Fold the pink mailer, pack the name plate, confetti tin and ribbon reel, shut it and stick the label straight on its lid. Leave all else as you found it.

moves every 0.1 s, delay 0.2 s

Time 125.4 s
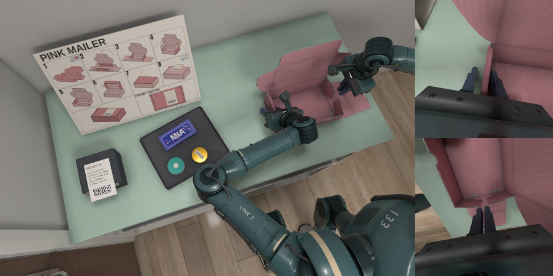C573 R610717360500600500470500595005e680666336 L553735351469574559595517527030e504692281

hold
hold
L500511501503499502500
L501505502504499499500
L503498502506499492500
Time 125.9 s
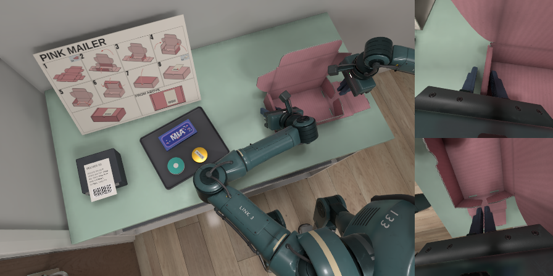C573 R610717360500600500470500595005e680666336 L554735350470575559595517527030e504692281

L505493503508499486500
L503493502507499490500
L501496501
L501499500501500500500
hold
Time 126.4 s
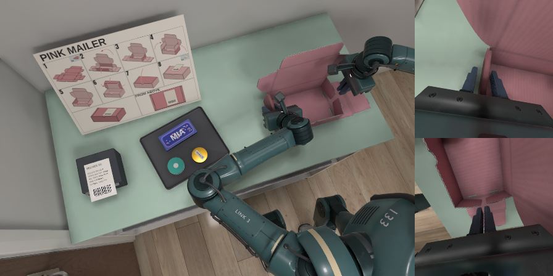C573 R610717360500600500470500595005e680666336 L555733351481574564596501528030e501692277

L500500500
R502500497501499498495 L500501500500500500470
R510494487507492490500 L500504501
R519488479512483483500 L500507501
R522490485513472488500
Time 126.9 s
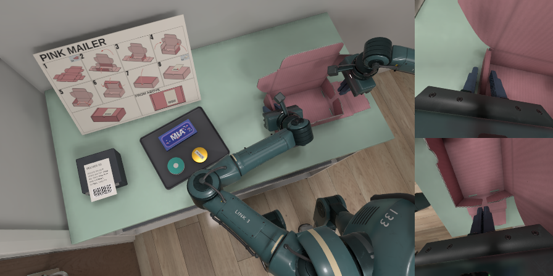C573 R611717359503600501469500595000e680665336 L555733351481574565596500528023e501692277

R522495497511463497500 L500503500
R522499505509460502500
R520500507508459504500
R518501507507459504500 L500503496
R519501506507459504500 L500503492
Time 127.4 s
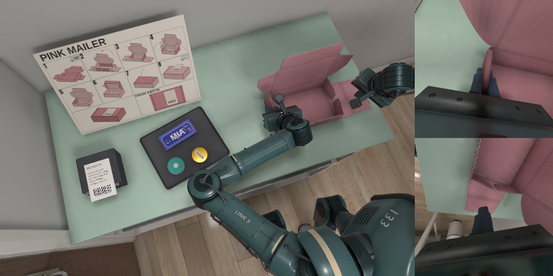C573 R622713355504596528421486559000e691660333 L555734351481574565596500528009e501693277

R521503505507459503500 L499503488500501500500
R524507506507460500500 L499503487500502500500
R531522507506468491500 L499503488
R536537508506479484500 L499503490500501501500
R529547507504490485500e505509496 L500506494
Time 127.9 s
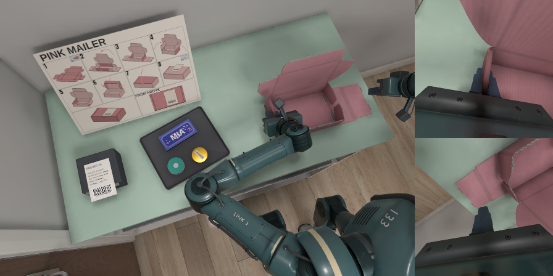C573 R633716358476591533403479488000e716665320 L555734347482574565596500526009e499693274

R518549504503497489500 L500508497
R508537502 L500509498
R501521500500500498500
R499509500500500499500
hold
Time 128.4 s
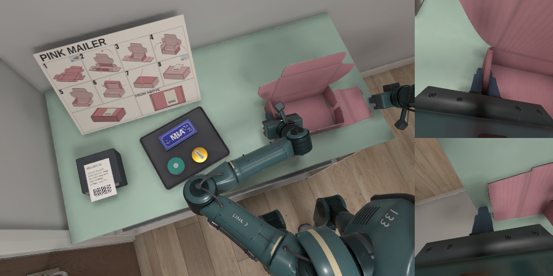C573 R644737361490593536403499474000e719670318 L555734345482574565596500526009e498693273

hold
R495504499
R491503498
R488502498
R489501498499499502500
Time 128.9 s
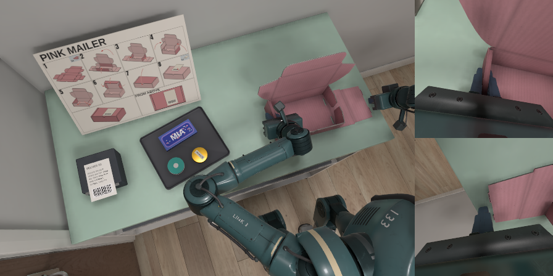C573 R644737361491593537403501474000e718671318 L555734345482574565596500526009e498693273

R492498499499499504500
R495495499498500507500
R494491499497500512500
R492490498496500516500
R490489498495500519500
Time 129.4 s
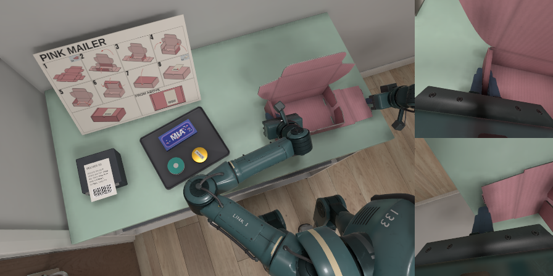C573 R642736360486593535403495474000e718671318 L555734345482574565596500526009e498693273

R488489497494499521500
R486488496494499522500
R484489496494499521500
R481490495495499520500
R480492495495500517500
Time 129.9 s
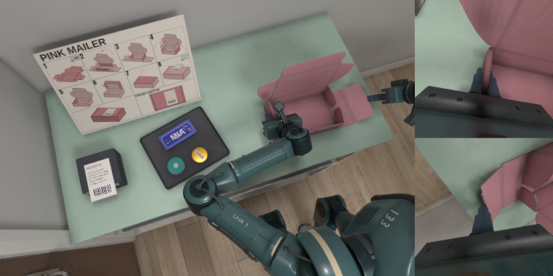C573 R639730360455585527411461476000e727672310 L555734345482574565596500527009e498693273

R481492496497500512500
R480493495
R478495495500500501500e490498512
R475498494501500498500e485497517
R475503494501500495500
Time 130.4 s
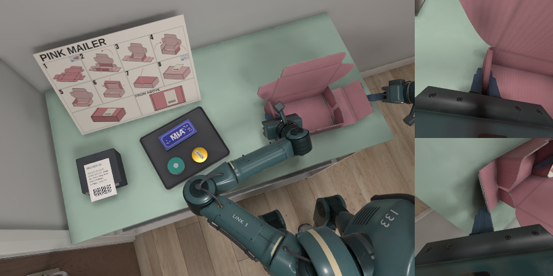C573 R630726357439576522421442479000e728673308 L555734345482574565596500526009e498693273

R484504496501500495500
R516495505500500499500
R549487513499499503500
R555497515500500502500
R540515511500500498500
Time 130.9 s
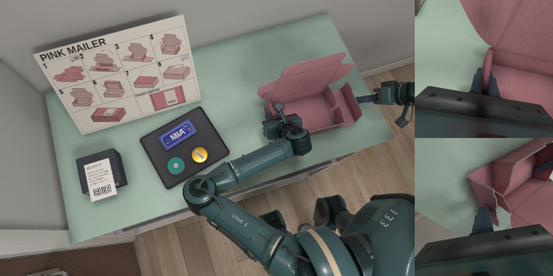C573 R628724357442578523419446478000e724672313 L555734345482574565596500526009e498693273

R520516506
hold
hold
hold
hold
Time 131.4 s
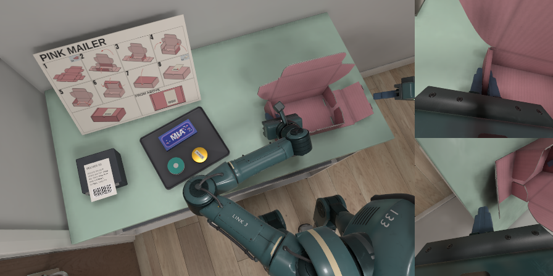C573 R642727360442578523418446478000e732672303 L555734345482574565596500526009e498693273

hold
hold
R499501501
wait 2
R500500501
R500503501501500497500
R498517501504500485500
R494529500507500475500
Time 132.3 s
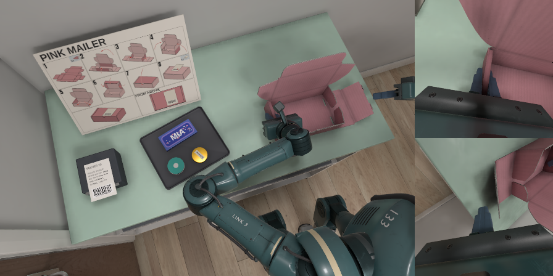C573 R642728360442579523418447478000e732672303 L555734345482574565596500526009e498693273

R480522498506500480500e472501533
R468508494503500490500
R468503493504500487500
R475503494505500479500
R482503496505500481500
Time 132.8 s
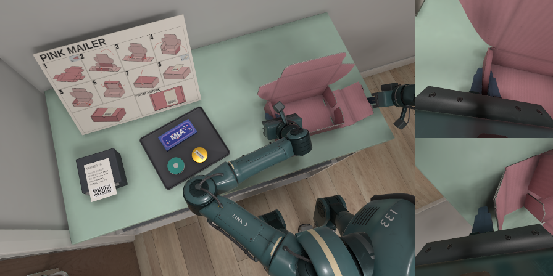C573 R634736359466589530407473475000e721672316 L555734345482574565596500526009e498693273

R488502498504500488500
R494497499502500494500
R495491499500500498500
R494488499
R493487498
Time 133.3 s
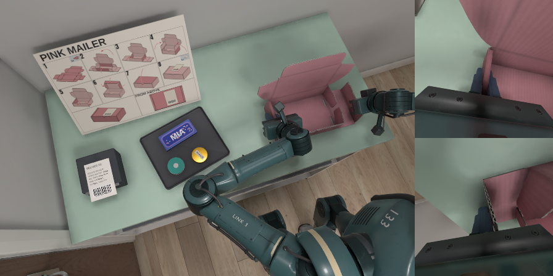C573 R626737357490592537404500474000e704672328 L555734345482574565596500526009e498693273

R490486498
R489486498
R487487497
R486489497
R489494498
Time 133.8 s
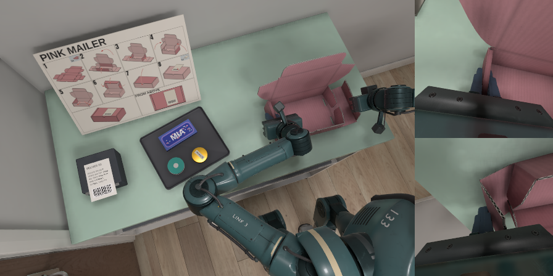C573 R623730356491593537403501474000e701669329 L555734345482574565596500526009e498693273

L501509499
hold
hold
R501495500498500508515
R504488500496500514530
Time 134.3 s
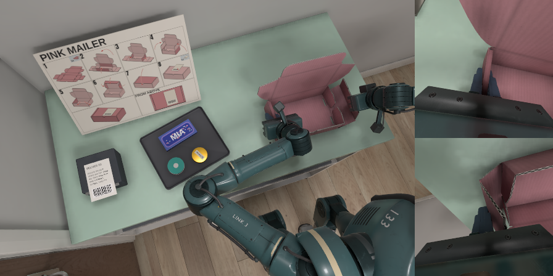C573 R620726355492593537403501474000e699667330 L555734345482574565596500526009e498693273

R505485501495500517500
R501487500495499516535
R493492499496499514500
R485497498497500512525
R480501497499501511500e497505501
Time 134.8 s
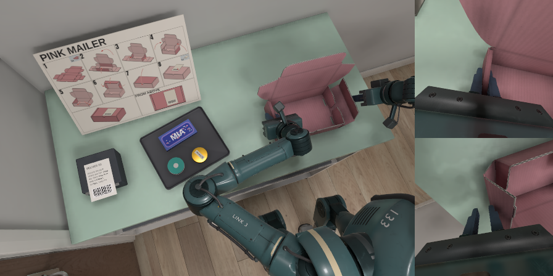C573 R621720355471591531406479475027e710668324 L555734345482574565596500526009e498693273

R477502498502501509500e494503504
R475502499504502506500
R475502499506503503497
R479504500507503500500
R483507501507502498495
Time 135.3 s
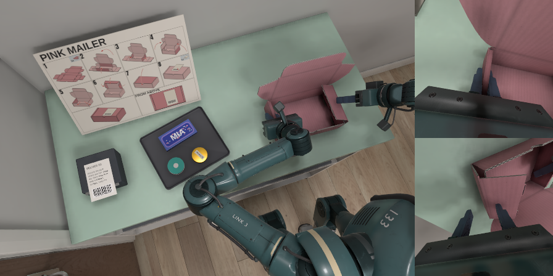C573 R611720353456584532410463476052e709670325 L555734345482574565596500526009e498693273

R486509502508502495500
R489510502509502493497
R492509503509502492500
R495510503509502491497
R496512504509501491500
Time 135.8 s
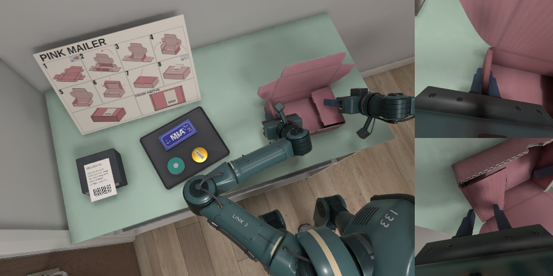C573 R603723354463581546407472475042e697672331 L555734345482574565596500526009e498693273

R496513504509500491494
R497514504507500492500
R497514504506499493490
R499513505504499495500
R498511505502499497490
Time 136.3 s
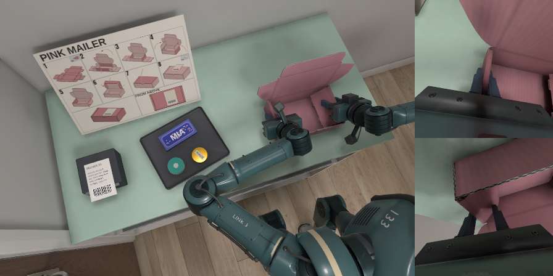C573 R603727355479576561403493475035e687673334 L555734345482574565596500527009e498693273

R499507505501499499500
R498506504500499500490
R500505505499500500490
R501504505499500499490
R501504505
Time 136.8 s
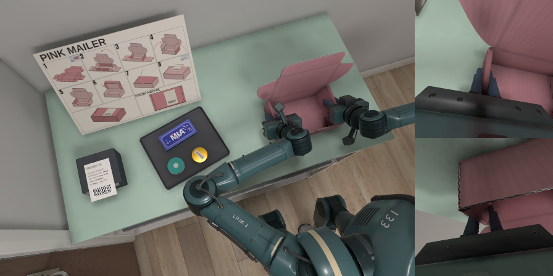C573 R604729357482574565403500474020e685673335 L554734345481574565596500527009e498693273

hold
hold
hold
hold
R501500506500500498500
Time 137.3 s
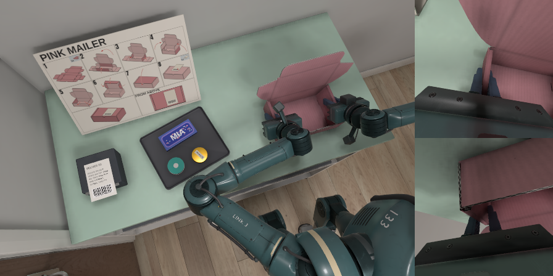C573 R604729357481574565404499473018e686673334 L554734345481574565596500528009e498693273

R501497507500499498500
R501497507
hold
hold
hold
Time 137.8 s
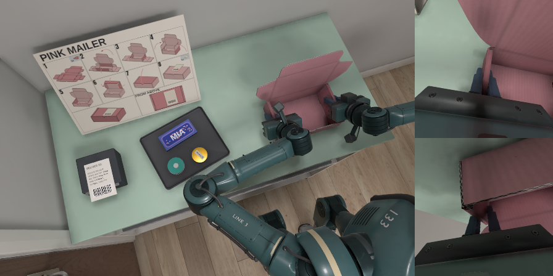C573 R604728358480574564404499471016e687673334 L554734345481574565596500529009e498693273

R501500504500501498490
hold
hold
R500501503501501498496
hold
R498500503500501500500
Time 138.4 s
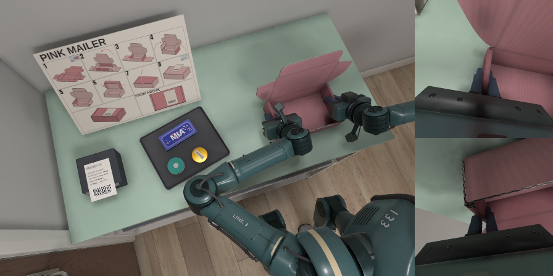C573 R605728359481574564404500471009e687672334 L554734345480574565596500529009e498693273

hold
R498500502500500500496
R498500502500500500497
R499501501500500500495 L499501501500500500500
R499501501500500500510
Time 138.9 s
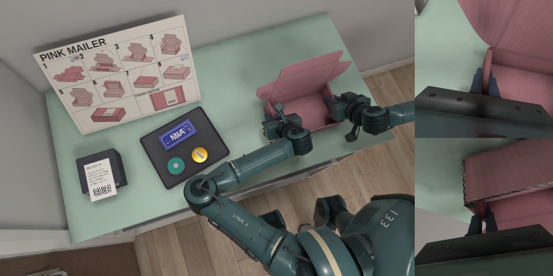C573 R605728359481574564404501472009e687672334 L554734345480574565596500529009e499693274

L500501501
R501500500500501500497
R501500500
R500500500500500500491
hold
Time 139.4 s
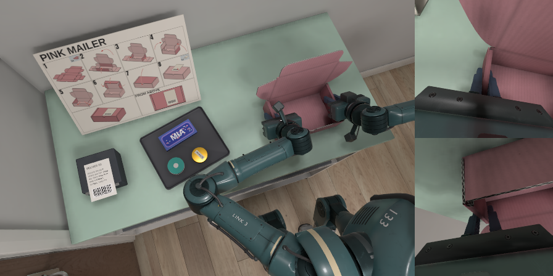C573 R604728359482574565404501472014e687672334 L554734345480574565596500529009e498693274

hold
R500500500499501500500 L502504499499502500500
R499500501499501501500 L504507497499503499500
L505508497499504499500
hold
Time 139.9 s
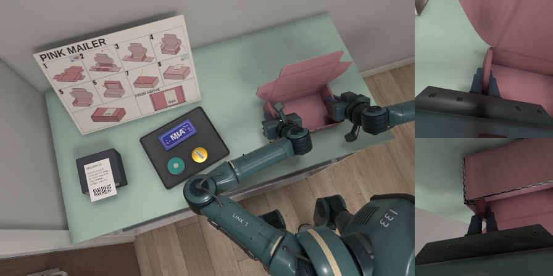C573 R604728359482575564404500472010e687672334 L554734345480574565596500529009e498693274

hold
R498505504
R498510506500499500500
R498513505
R499513503500500500500
R499510501
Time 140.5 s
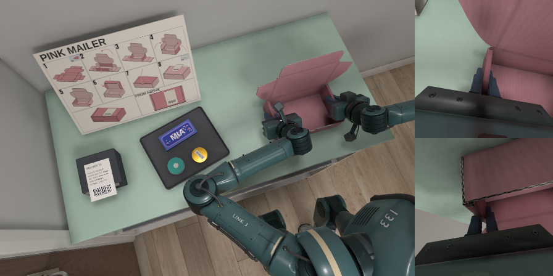C573 R604729360481574564404500472010e687673334 L554734345481574565596500528009e498693273

R499506500
hold
hold
R500505500
R500507500
R500507500
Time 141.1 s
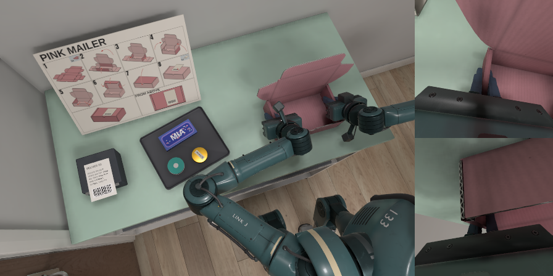C573 R604732360481574564404500472010e686674334 L554734345481574565596500528009e498693273

hold
hold
hold
R500507499
R500510499499501500500
R500512499
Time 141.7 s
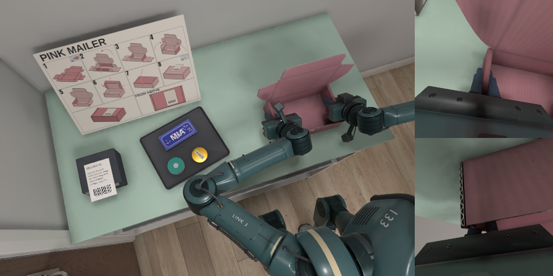C573 R604733360481574564404500472010e687675334 L554734345481574565596500528009e498693273

R501513500500500499512
R502513500501500495500
R503512500502500491516
R503512501504500489500
R503512501505500488500
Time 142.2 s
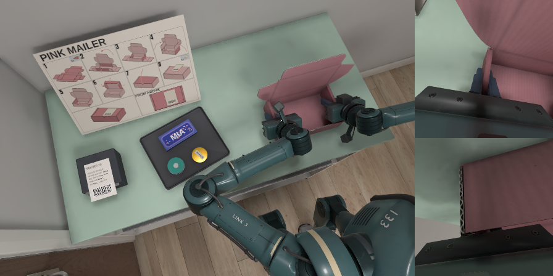C573 R604734360483575564404502472022e685676334 L554734345481574565596500528009e498693273

R502512501504501492500
R500511501
R498506500502501502500
R497501500501501506500
R496496500500501511500
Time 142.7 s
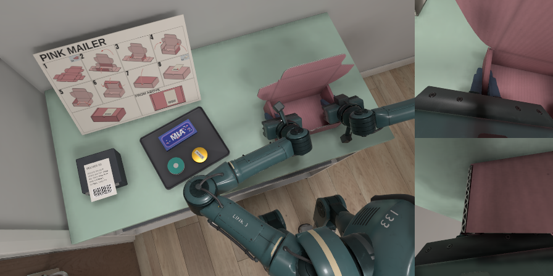C573 R606735360493575566406516471030e681674335 L554734345481574565596500528009e498693273

R496492500500502513500
R498493501500501509500
hold
R500500501
hold
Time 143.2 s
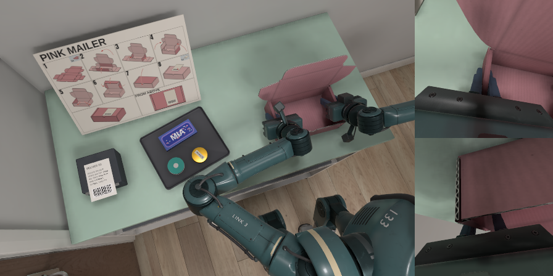C573 R604732360482575564404500472030e686675334 L555734345482574565597500526009e498693273

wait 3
R500501500
hold
R500501501
R500501501
hold
R501496499 L501508498498501500519
R505473492498502501500 L501504498
R509451485495506503505 L501496497499500500519
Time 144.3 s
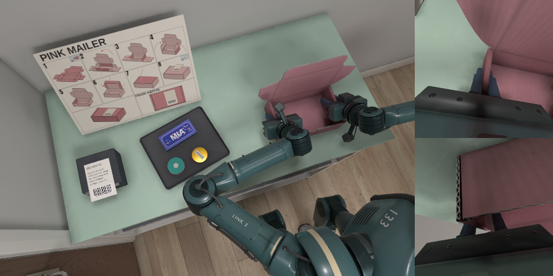C573 R605732360481574564404500472030e687675334 L555734345483574565597500526009e498693273

R515452487487513507500 L502472491501499500500
R519467493479519512500 L501450485501497499539
R520480499475523514500 L490450480498488495500
R518487502473523515500 L476461478496478490500
R516492504473523515500 L467477479495471487500
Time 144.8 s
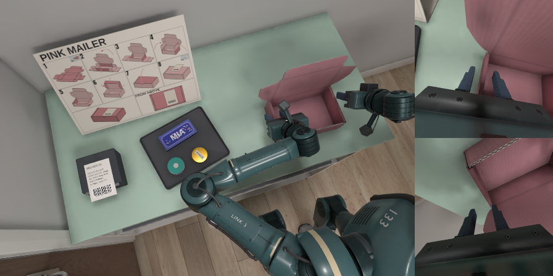C573 R612713355483585550402483495035e694666332 L555721340482575564596498529044e497689274

R516494505474523515500 L463489480495468486500
R516495504474523515500 L462497481494467486500e487491482
R515494504474523515500 L462499482494467486500e486489480
R514494505474522515500 L463499483494468486500e486488478
R514494506474522515500 L463500484494468486500e486488476
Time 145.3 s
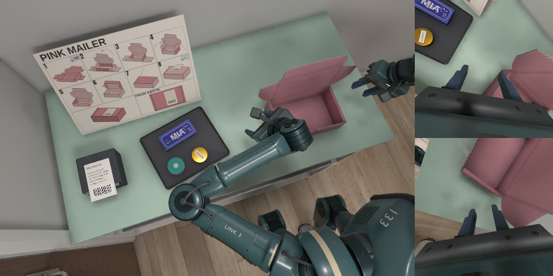C573 R619709357473595517415468543035e705668327 L540713330473585546569484571068e491683267

R513493507474522516500 L460503487495468487500e487489475
R513492508474522516500 L455506491495469487500e489495474
R511492511474521517500 L448511499495470487500
R508492516475519519500 L444516506495470487500
R502495529477514524500 L441519509495471487500
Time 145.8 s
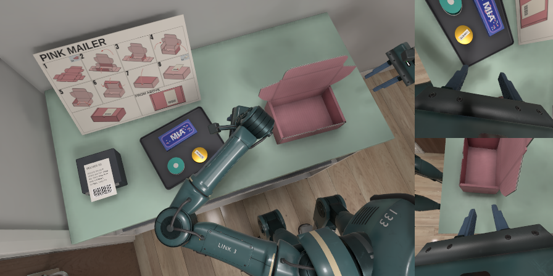C573 R627704361444582486454484588035e714673322 L516714322477596518507483598068e484678254

R497498538482509527500 L441519510495472488500
R496500527490504518500 L441519511496472488500
R498500509497501507500e495503503 L446518511496473489500
R499499500 L466511506498483493500
L488504503
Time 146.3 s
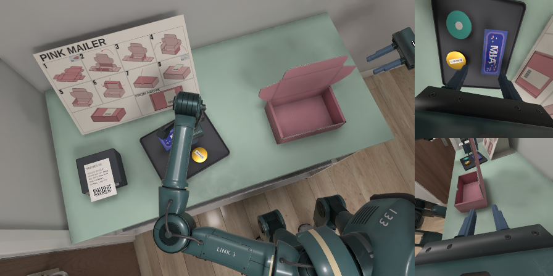C573 R628701374416550477474501596035e711682322 L484724327496600501452497588068e484679251

hold
hold
hold
hold
R500499499 L501499500
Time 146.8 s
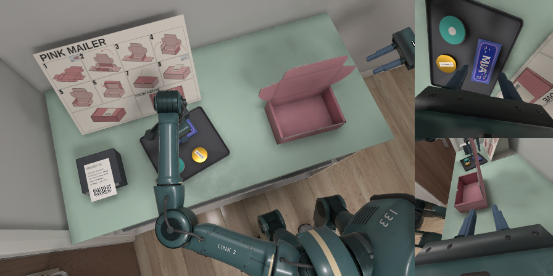C573 R627701374416550477474501597035e711681322 L479726328500600500444500583068e484680254

hold
hold
L500500501
hold
hold
L499518500
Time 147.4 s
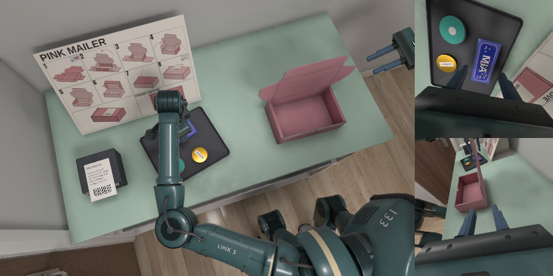C573 R627701374416550477474501597035e711681322 L479726328500600500444500583068e484680254

L497535499
R499500500 L497533499
L498519500
L499508500
hold
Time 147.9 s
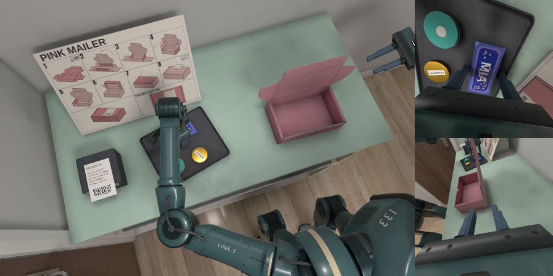C573 R627701374416550477474501597035e711681322 L478737328501600500444500583068e485683253

hold
hold
L500500500500500500495
hold
L500500500500500500495
L500500500500500500495
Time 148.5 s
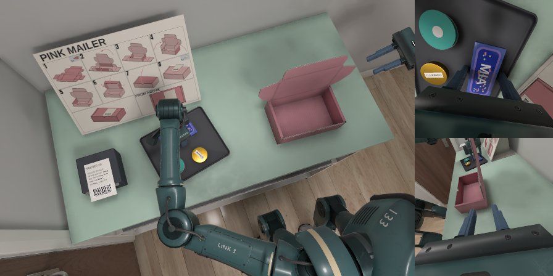C573 R627701374416550477474501597035e711681322 L478738328500600500444500583064e485684253

hold
L500500500500500500495
hold
L500500500500500500495
hold
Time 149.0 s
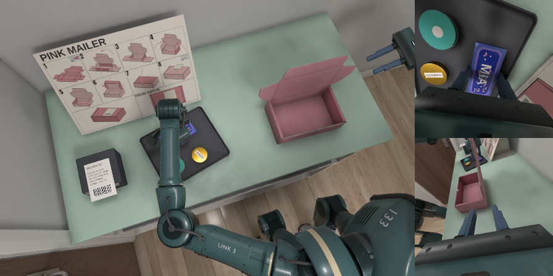C573 R627701374416550477474501597035e711681322 L478738328500600500444500583055e485684253

hold
L501495500
L504470500500501500500
L511446499500502500500
L532450498500504500500
L555469497499507500500
L568485497499509500500
L573491497499509499500
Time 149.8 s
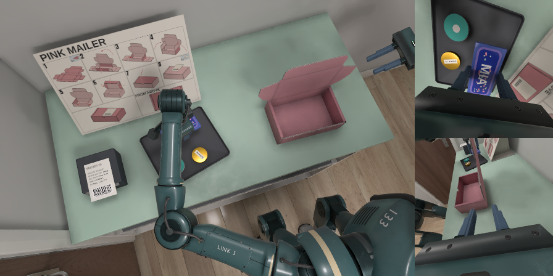C573 R627701374416550477474501597035e711681322 L484721328500600501447499585055e484679253

L574494497499509499500e508500520
L575495497500510499500e510494525
L575495499500509499500e513490530
L575496502499508499500e519491537
L573499510499506499500e527489544
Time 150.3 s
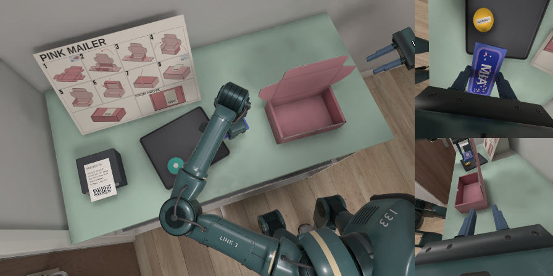C573 R627701374416550477474501597035e711681322 L521716326499600500462500592055e487678261

L571501519500504499500e535490548
L569502523500503500500
L568503524
L565511524501502500500
L558523522501502499500
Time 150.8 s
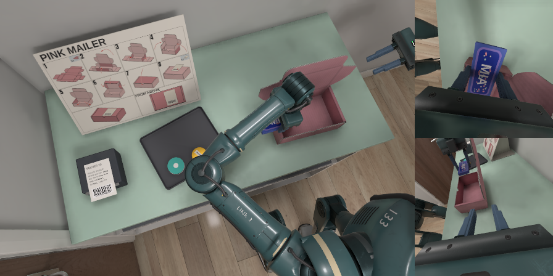C573 R627701374416550477474501597035e711681322 L560715333499600499472501596055e503674285

L537542514
L515554506
L502545501
L499528500
L499512500
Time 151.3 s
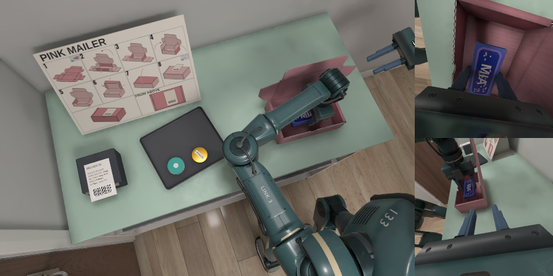C573 R627701374416550477474501597035e711681322 L584731342500600499474501596055e523681298

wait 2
L500500500
hold
L500501500
L500502500500500500510
hold
L500502500
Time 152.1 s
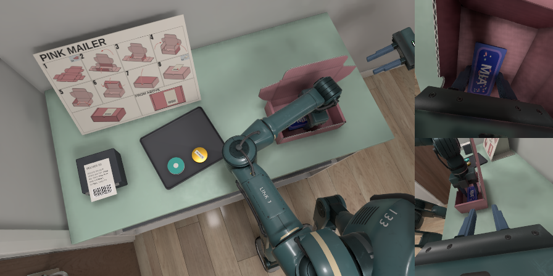C573 R627701374416550477474501597035e711681322 L584738342500600500474500596055e522684297

hold
L500496500
L500469500
L497441499500501500500
L479440492500503500500
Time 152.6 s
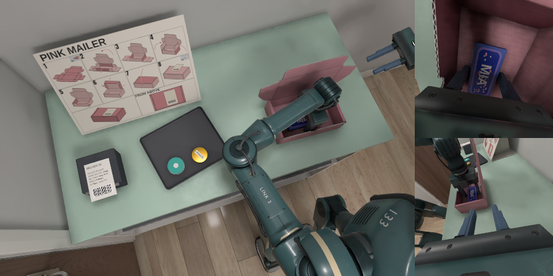C573 R627701374416550477474501597035e711681322 L584738342500600500474500596065e522684297

L457456485500505500500
L439476479500507500500
L431490476499508500500
L428499474499509500500
L427501474499510500503
